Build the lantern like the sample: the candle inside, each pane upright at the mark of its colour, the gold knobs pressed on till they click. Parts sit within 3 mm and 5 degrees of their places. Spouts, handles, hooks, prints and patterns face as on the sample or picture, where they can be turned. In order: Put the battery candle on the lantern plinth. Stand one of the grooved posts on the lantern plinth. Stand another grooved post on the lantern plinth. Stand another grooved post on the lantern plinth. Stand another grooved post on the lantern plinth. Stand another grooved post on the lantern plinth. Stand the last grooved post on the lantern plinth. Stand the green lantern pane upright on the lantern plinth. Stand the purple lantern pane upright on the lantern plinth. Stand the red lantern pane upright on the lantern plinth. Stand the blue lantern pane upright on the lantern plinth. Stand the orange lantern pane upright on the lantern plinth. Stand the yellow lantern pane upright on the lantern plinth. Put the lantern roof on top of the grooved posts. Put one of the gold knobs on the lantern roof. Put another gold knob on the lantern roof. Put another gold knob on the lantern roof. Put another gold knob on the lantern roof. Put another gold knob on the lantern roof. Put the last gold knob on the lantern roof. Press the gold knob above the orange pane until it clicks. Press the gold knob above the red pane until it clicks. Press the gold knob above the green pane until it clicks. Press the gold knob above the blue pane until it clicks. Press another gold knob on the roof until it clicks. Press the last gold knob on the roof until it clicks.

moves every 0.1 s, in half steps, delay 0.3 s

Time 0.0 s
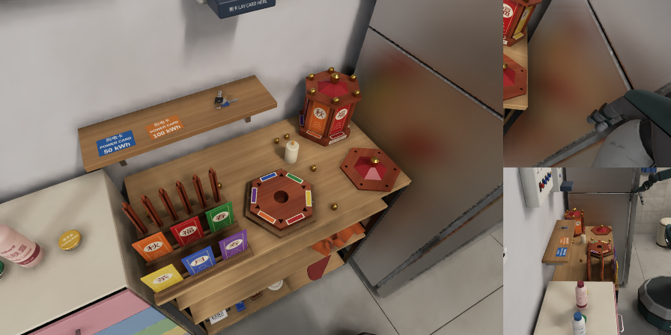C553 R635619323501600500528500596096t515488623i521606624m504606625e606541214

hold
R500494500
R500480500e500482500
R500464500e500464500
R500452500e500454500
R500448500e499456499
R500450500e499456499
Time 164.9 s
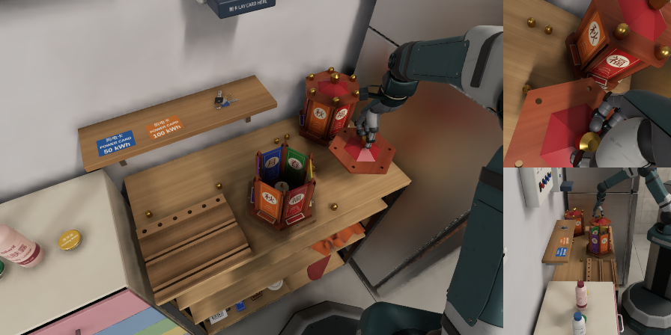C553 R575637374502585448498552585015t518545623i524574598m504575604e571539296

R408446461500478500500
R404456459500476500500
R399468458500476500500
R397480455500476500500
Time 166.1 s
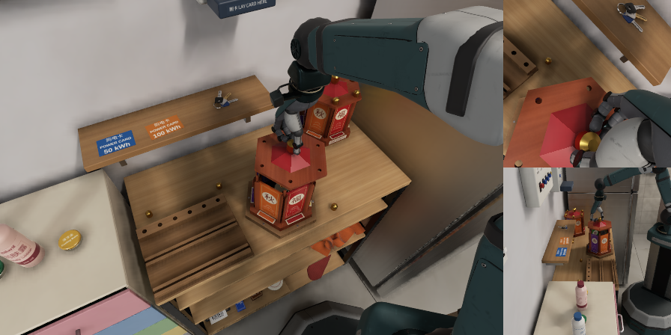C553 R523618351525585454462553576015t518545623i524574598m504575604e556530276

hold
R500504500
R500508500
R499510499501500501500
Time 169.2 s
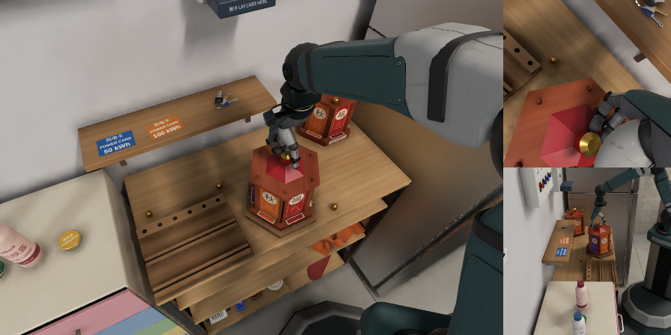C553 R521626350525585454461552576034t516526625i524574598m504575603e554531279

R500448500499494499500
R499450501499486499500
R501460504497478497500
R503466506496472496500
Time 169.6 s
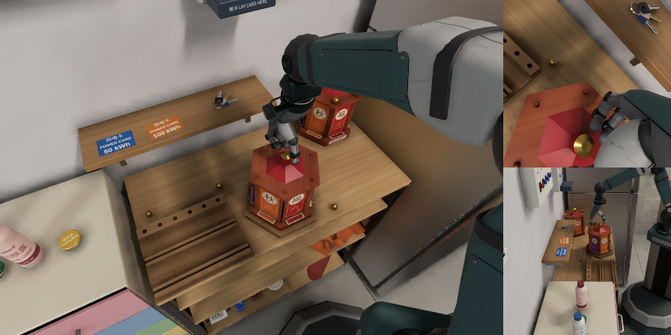C553 R521622351525585455460552576034t516526625i524574598m504575603e555530278

R504470507495466494500
R504474507493464496500
R505478509493464496500
R505480509494464497500
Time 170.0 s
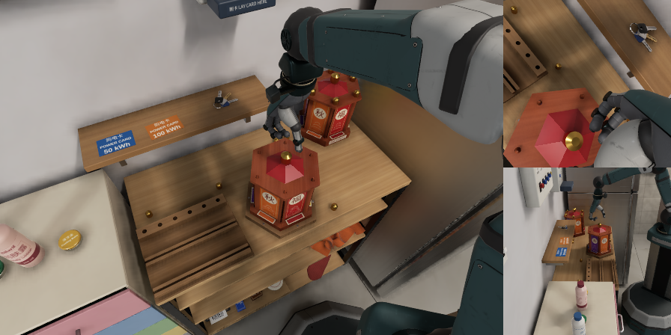C553 R522613351533584458451554568034t516526625i524574598m504575603e555530277

R505482509494464497500
R507484507494466497500
R508486509494470497500
R508488509494472497500
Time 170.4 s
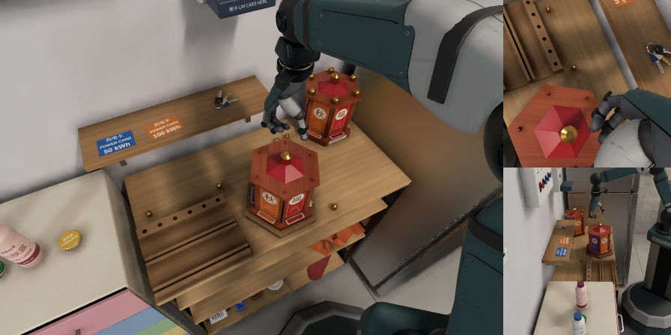C553 R523608353546581465437558551034t516526625i524574598m504575603e554531280

R508488509494474497500
R508490509496474498500
R508492509496476498500
R508494509496478498500
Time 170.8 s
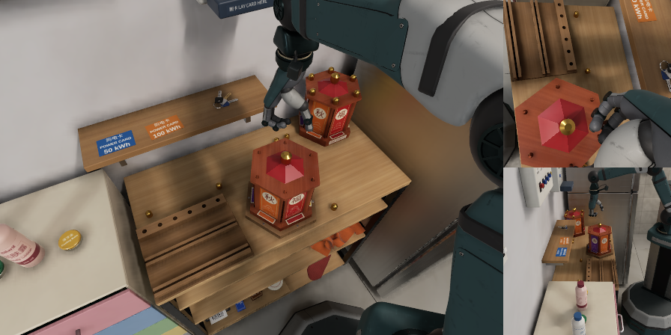C553 R525604355555579473428561533034t516526625i524574598m504575603e553533282

R510496510494480500500
R510496510494480500500
R510498510494480500500
R511502512496480501500
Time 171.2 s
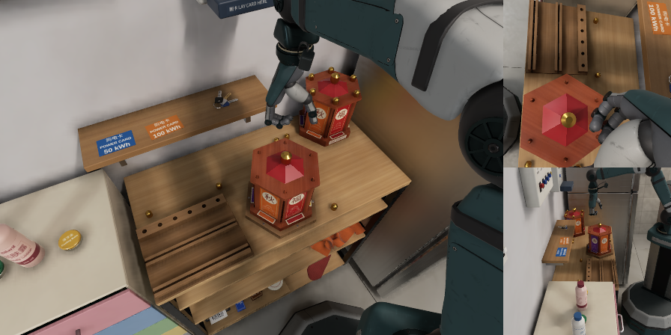C553 R527603357560578481424563518034t516526625i524574598m504575603e552534284

R511506514496480501500
R512508513496482501500
R512512513496484501500
R511514512496486501500
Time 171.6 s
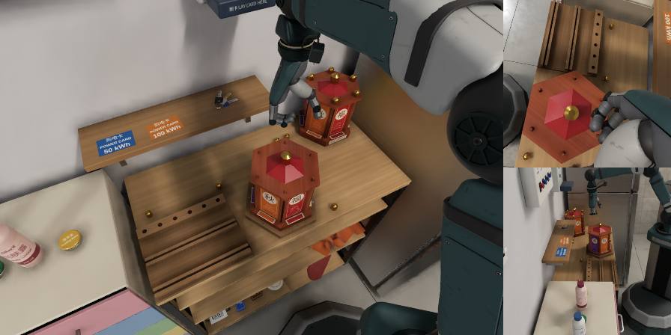C553 R529602360562577487423563504034t516526625i524574598m504575603e552535287

R505512509497490500500
hold
hold
hold
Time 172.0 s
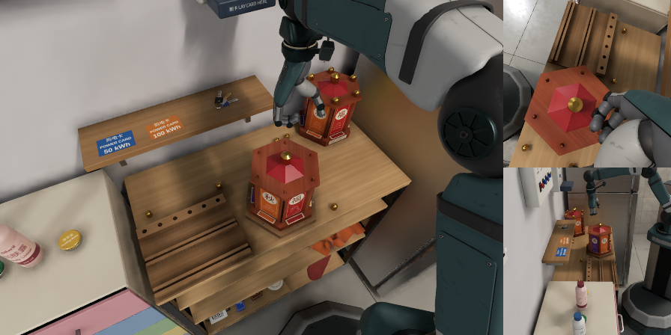C553 R532605363563577492423563493034t516526625i524574598m504575603e552537290

Rt499499500i500500503
Rt499491501i500505515m500503505
Rt499478501i500518525m501512514
Rt500468499i500527521m501523519
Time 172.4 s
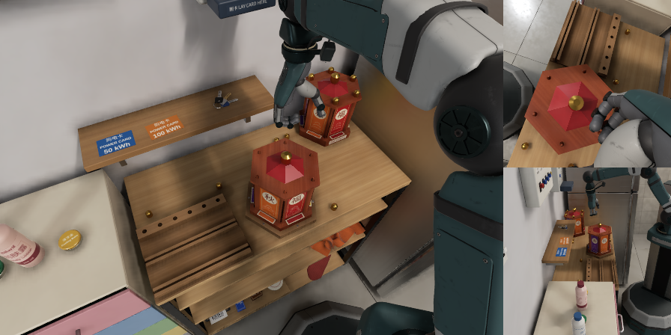C553 R532605364563577493423563491034t516526625i524574598m504575603e552537290

Rt501471497i500523509m502523514
hold
Rt500493498m501509502
hold
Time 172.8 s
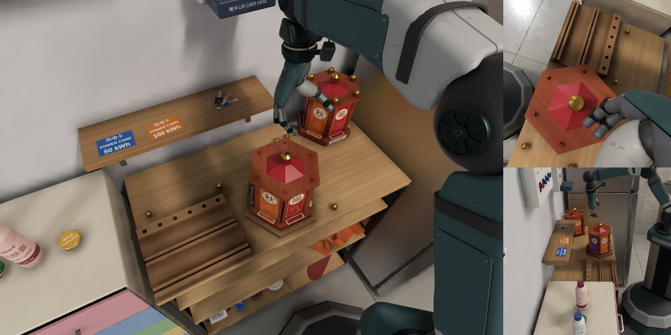C553 R532605364563577493423563491082t515500626i524600625m505594622e552537290

hold
R511518512499494501500t500515501i500490501m500488500
R523538528496484501500t500517502i500488501m500488500
R536558543491470503500t500515501i500488500m500489500
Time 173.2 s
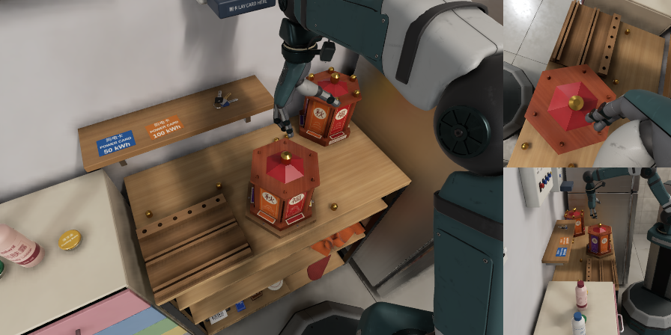C553 R532605364563577493423563491096t515488623i524605624m506606625e552537290

R540568551487456504500t500512500i500489500m500488500
R541568549484446507500t500512500i500489500m500488500
R537564542484442509500t500512500i500489500m500488500
R533562535486442511500t500511500i500489500m500488500
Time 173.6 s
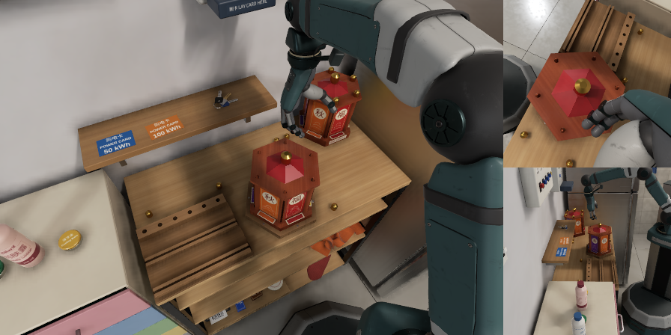C553 R537614370563578499424561477072t515505625i524591625m506593626e552540295

R527560529487444512500t500509500i500488500m500488500
R522560523485444514500t500508500i500488500m500488500
R516560517485444514500t501511498i499493499m500493498
R510564510484446515500t500502500i500496500m500496500
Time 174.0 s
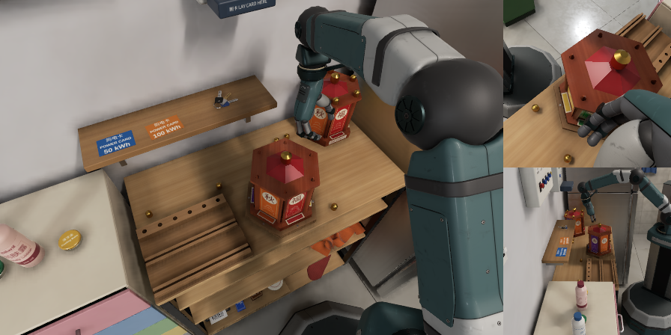C553 R545628379554583514437551442042t515520625i524577626m506577626e553549306

R506566503485446517500t501513496i499492498m500493497
R500572497485444517500t502527489i498484495m499485494
R500576494485446519500t499497501i500502501m500502501
R500584494485448519500i501508502
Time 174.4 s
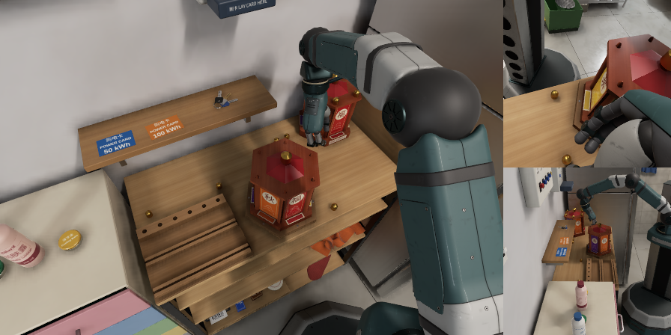C553 R548641383538590523461538416024t516528624i524567625m506567625e554556313

R502588496487452518500
R500574497490464515500
R499554499495478510500
R500530500498490504500
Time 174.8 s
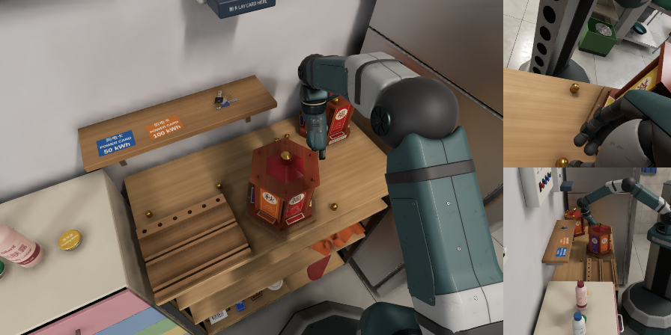C553 R547658382516596524492525403020t515531624i523566625m506566625e553562318

hold
hold
hold
R501514501
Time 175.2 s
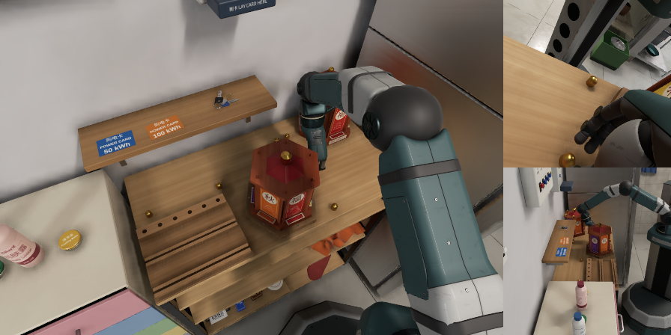C553 R547668382506597521505521402025t515527625i524567625m506567625e553568322

R500528503
R500534503
R501528501
R501518499
hold
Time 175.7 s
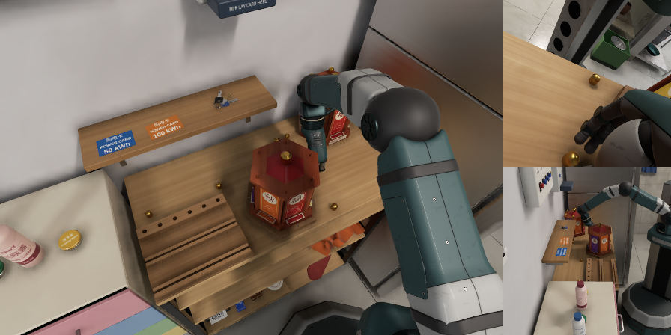C553 R547671382507597521504521402025t515527625i524567625m506567625e553570323

hold
hold
Rt500507500i500496500m500496500
hold
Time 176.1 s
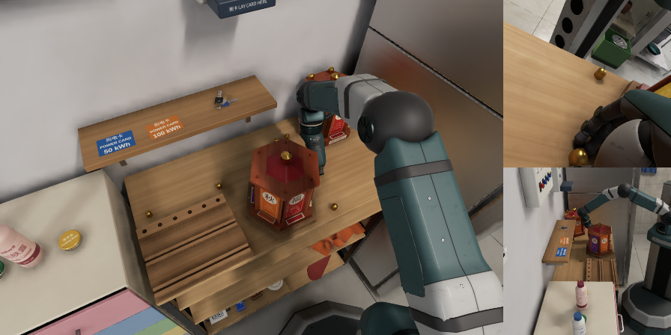C553 R547675382506597521504521402025t515527625i524567625m506567625e553572324

Rt500506500i500496500m500495500
Rt500505500i500495500m500495500
Rt500503500m500495500
Rt500500499i500495500m500501500
Rt501507497i500498499m500498498
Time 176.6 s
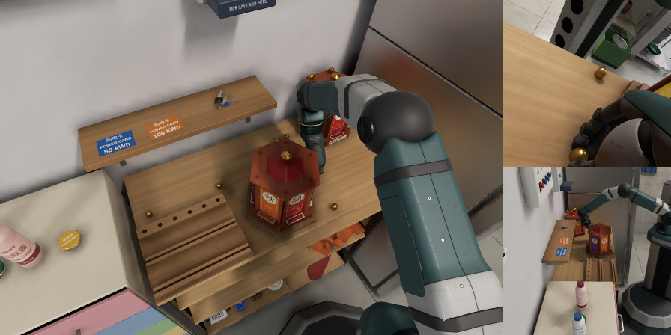C553 R547675382506597522504521402014t515533625i524563625m506562625e553572324

Rt501514495i499497498m500495497
Ri499497498
Rt501511497i499495498
hold
